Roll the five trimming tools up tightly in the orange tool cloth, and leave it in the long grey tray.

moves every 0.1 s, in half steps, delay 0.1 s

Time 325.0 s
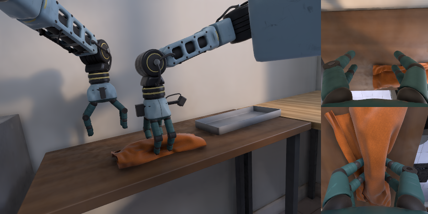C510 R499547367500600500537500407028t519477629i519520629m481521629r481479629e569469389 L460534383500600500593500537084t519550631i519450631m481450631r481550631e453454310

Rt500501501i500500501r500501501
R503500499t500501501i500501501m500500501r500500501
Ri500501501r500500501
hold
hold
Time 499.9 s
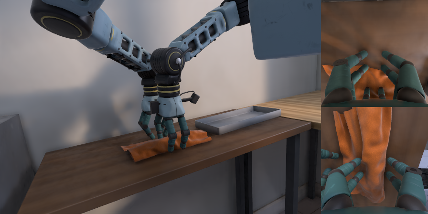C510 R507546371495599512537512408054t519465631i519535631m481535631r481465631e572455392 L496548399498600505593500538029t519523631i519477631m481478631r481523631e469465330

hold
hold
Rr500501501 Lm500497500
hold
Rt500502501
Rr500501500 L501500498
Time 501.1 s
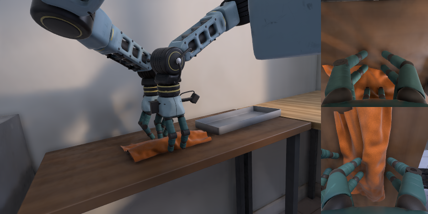C510 R507546371495599512537513408053t519465632i519535631m481535631r481465631e572455392 L496548399498600505593500538029t519523631i519477631m481477631r481523631e469465330

Lm500498501
hold
hold
Rr500500499
hold
hold
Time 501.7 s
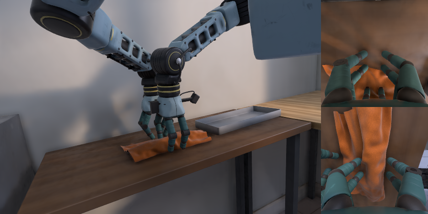C510 R507546371495599512537512408054t519465631i519535631m481535631r481465631e572455392 L496548399498600505593500538029t519523631i519477631m481477631r481523631e469465330

hold
Lm500497501
L504494497
Rr500500501 L511478497
L523470492
L537474482m500501500
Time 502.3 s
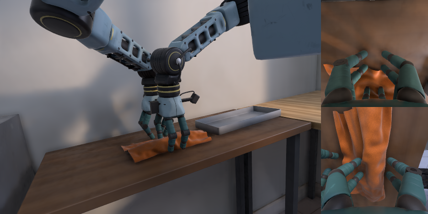C510 R507546371496599512537512408053t519465631i519535631m481535631r481465631e572455392 L496547398498600505593500538029t519523631i519477631m481475632r481523631e469464330

L546488475m500502499
L542504473
L532514479
Rt501500500 L520522488
L509522496
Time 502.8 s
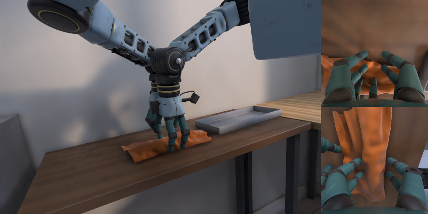C510 R507546371495599512537512408053t519465631i519535631m481535631r481465631e572455392 L503545395498600505593500538029t519523631i519477631m481477631r481523631e469463330

L502514505500498500500
L496506511500496500500
Rt499500500 L496502516500494500500
Rr500501499 L495500518500494500500
L495500518500494500500
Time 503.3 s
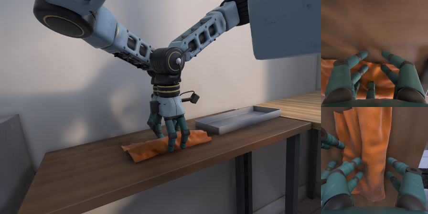C510 R507546371495599512537512408054t519465631i519535631m481535631r481465631e572455392 L504548396498600505592500539029t519523631i519477631m481477631r481523631e470464331

L494500519502494501500
L494500519502494501500
L496500516502494501500
Rt500501501 L497500510
Rr500500501 Lm500499501r500501501
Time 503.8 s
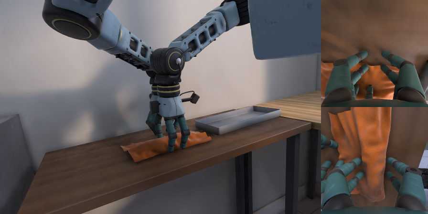C510 R507546371495599512537512408054t518464631i519535631m481535631r481465630e572455392 L503548400498600505590500543029t519523631i519477631m481477631r481523631e472465333

hold
hold
hold
Rt500502499 L498492499
Rt500503499 L495482497t500506500i500494500m500493500r500507500
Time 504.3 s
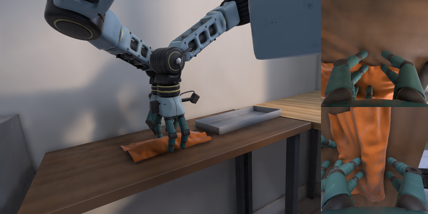C510 R507546371495599512537513408055t518464632i519535631m481535631r481465631e572455392 L502548400498600505590500544029t519523631i519477631m481477631r481523631e473465333

L482464495500496500500t500515500i500485500m500482500r500518500
Rt500501500i500501500m500501500 L467448489500490500500m500485500r500515500
R501502498498500499500 L440448476499470497500m500490500r500509500
R500504500494500499500t500499500r500499500 L417456459499450497500i500495500e444466453
R499506502492500498500r500499499 L402466446499434497500
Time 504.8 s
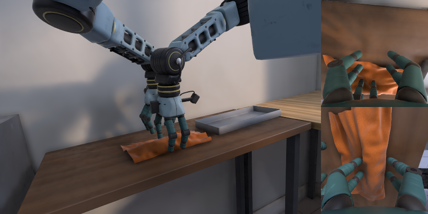C510 R507546371495599511537512408053t518466631i519535631m481535631r481465631e572455392 L498542399498600505588499548056t519537631i519464631m481463632r481537632e469462330

R501508503492500498500 L396472436497426496500
R501510503490500497500 L401476427497418496500
R502512501489500496500 L406478417497414496500
R503514499485500494500 L418478407497410496500
R503516499485500494500r500502501 L428480399496406495500
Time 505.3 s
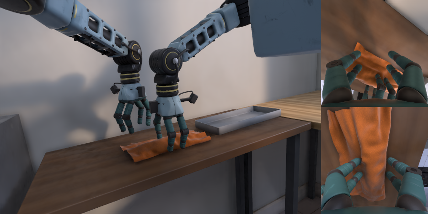C510 R507546372497600507537507407056t518463631i519535631m481535631r481463630e572457393 L479536387498600504555498584059t519538631i519462631m481462632r481538632e456456316

R503510499489500496500 L437480395496406495500
L441482390495404497500
Rt500503500i500495499m500495499r500505500 L444482390495406497500
Rt500507500i500490499m500490499r500511500 L448484396495410497500e476488398
Rt500510499i500486498m500486498r500515499 L463488423496434498500e486492426
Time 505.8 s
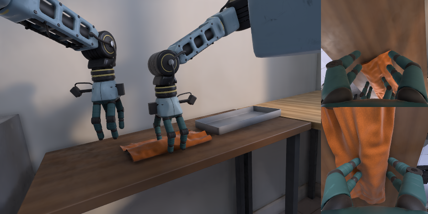C510 R507547372499600501537501407058t518462631i519536631m481536631r481462631e573459393 L466532367499600502495498600059t519538631i519462631m481462632r481538632e447454295

Rt500507499i500491499m500491499r500510499 L479492454496460498500
R502502501t500503500i500497500m500497500r500504500
Rt500500501i500501501m500501501r500500501
hold
Rr500501500
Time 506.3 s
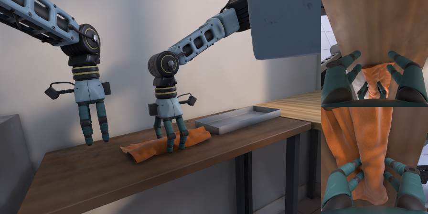C510 R507548371500600500537500407045t518469631i519529631m481530631r481468631e573460393 L461530357500600501466500594059t519538631i519462631m481462632r481538632e445453285

Rm500499500
Rt500501500
hold
Rt500502500i500496500m500496500r500503500
Rt500503499i500495499m500494499r500505499
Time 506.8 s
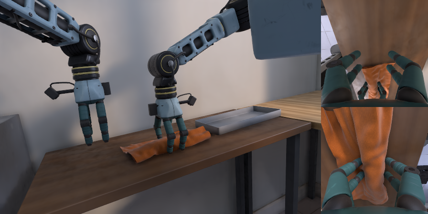C510 R507548372500600500537500407045t518469631i519530631m481530631r481468631e573460393 L461531357500600500466500594059t519538631i519462631m481462632r481538632e445453285

Ri500494499r500506499
Rt500504499m500494499
hold
hold
hold
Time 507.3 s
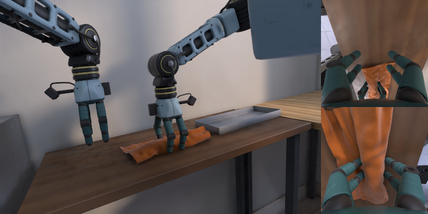C510 R507548371500600500537500407043t519470631i519529631m481529631r481469631e573460393 L461531357500600500466500594059t519538631i519462631m481462632r481538632e445453285

hold
hold
hold
hold
Rr500505500
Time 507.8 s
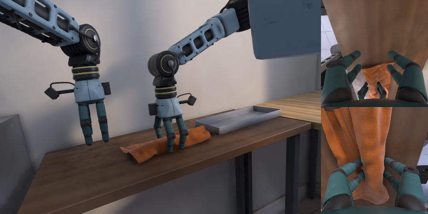C510 R507548371500600500537500407041t519471631i519528631m481528631r481470631e573460393 L461531357500600500466500594059t519538631i519462631m481462632r481538632e445453285

Rm500495500
hold
Rt500503500i500495499m500495499
hold
Rm500495499
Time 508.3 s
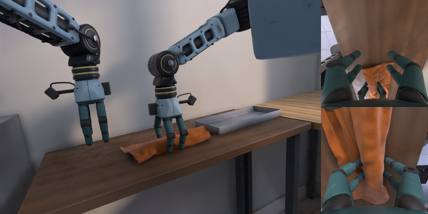C510 R507548371500600500537500407041t519471630i519528631m481528631r481470631e573460393 L461531357500600500466500594059t519538631i519462631m481462632r481538632e445453285

Rt500503500i500496500m500495499r500505499
hold
hold
hold
Rt500503500m500495500
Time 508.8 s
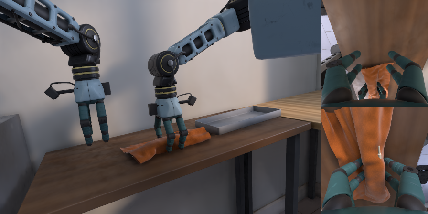C510 R507548371500600500537500407037t519473631i519526631m481526630r481472631e573460393 L461531357500600500466500594059t519538631i519462631m481462632r481538632e445453285

hold
Ri500495499
Rt500503499i500495499m500495499r500505499
hold
hold
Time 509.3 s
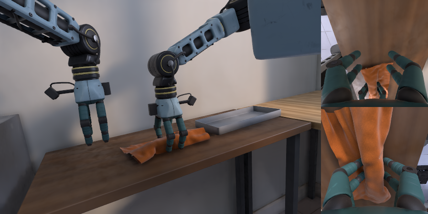C510 R507548372500600500537500407035t519474631i519525631m481525631r481473630e573460393 L461531357500600500466500594059t519538631i519462631m481462632r481538632e445453285

Rr500505500
Rt500502500
hold
Rt500502500
Ri500497500m500496500
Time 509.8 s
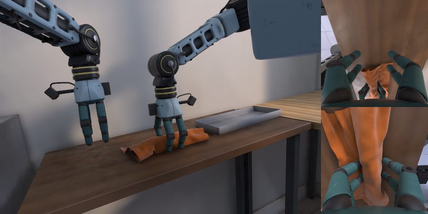C510 R507548372500600500537500407031t519475630i519523630m481523630r481475631e573460393 L461531357500600500466500594059t519538631i519462631m481462632r481538632e445453285

hold
hold
Rr500505499
Rt500503500i500496499m500495499r500506499
Rt500504500i500495499
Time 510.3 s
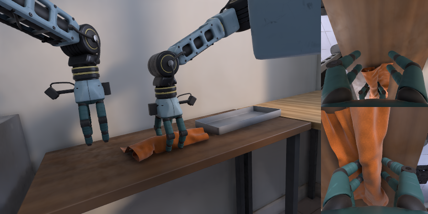C510 R507548372500600500537500407031t519475631i519522631m481523631r481475631e573460393 L461531357500600500466500594059t519538631i519462631m481462632r481538632e445453285

Rm500494499r500507499
Rt500504499i500494499
Rt500504499m500494499r500507499
hold
R503502499
